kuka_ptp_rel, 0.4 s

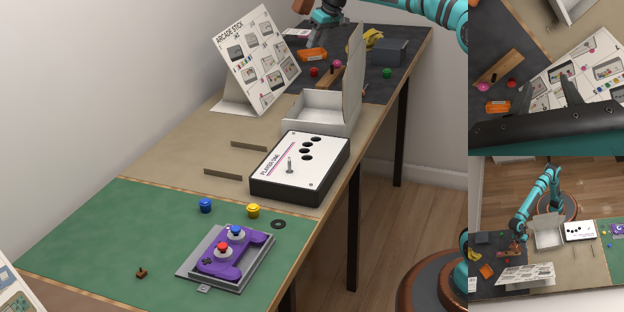R joints 17 6 86 14 69 -13, 777 -169 1045, 38 12 -92, 9 98 16, 51. Base. Camera -312 1335 1680, 62 -61 -49, -73 -68 -8

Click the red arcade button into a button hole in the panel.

PTP_REL {A1 5.28, A2 4.66, A3 -0.81, A4 6.95, A5 -8.56, A6 -17.12}
GRIP(52.8)
